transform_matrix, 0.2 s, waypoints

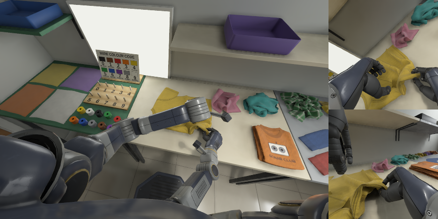R 427 -156 800, 71 26 -65, 60 -72 36, 0, tips 16 40 123, 17 55 124, 6 45 63, -10 43 56, -22 42 51. L 444 -74 899, 0 0 -100, -99 12 0, 43, tips 15 -18 124, 21 -76 125, 4 -76 125, -12 -76 122, -28 -78 109. Base. Head 11 55. Camera 104 14 1411, 56 11 -82, 20 -98 0
right matrix: 0.374 0.596 0.710 0.427 0.649 -0.716 0.259 -0.156 0.663 0.364 -0.655 0.800; gripper: 0.000; thumb: 0.016 0.040 0.123; index: 0.017 0.055 0.124; middle: 0.006 0.045 0.063; ring: -0.010 0.043 0.056; little: -0.022 0.042 0.051
left matrix: -0.119 -0.993 -0.001 0.444 -0.993 0.119 -0.003 -0.074 0.003 0.001 -1.000 0.899; gripper: 0.043; thumb: 0.015 -0.018 0.124; index: 0.021 -0.076 0.125; middle: 0.004 -0.076 0.125; ring: -0.012 -0.076 0.122; little: -0.028 -0.078 0.109
base: 0.000 0.000 0.000
head: 0.197 0.958

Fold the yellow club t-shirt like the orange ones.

right matrix: 0.348 0.683 0.642 0.426 0.730 -0.628 0.272 -0.161 0.589 0.374 -0.717 0.804; thumb: 0.017 0.048 0.120; index: 0.018 0.045 0.120; ring: -0.010 0.044 0.056; little: -0.021 0.041 0.052
left matrix: -0.141 -0.990 -0.002 0.446 -0.990 0.141 -0.002 -0.059 0.003 0.002 -1.000 0.904; gripper: 0.045; thumb: 0.015 -0.017 0.124; index: 0.021 -0.077 0.125; middle: 0.004 -0.077 0.125; little: -0.027 -0.079 0.109
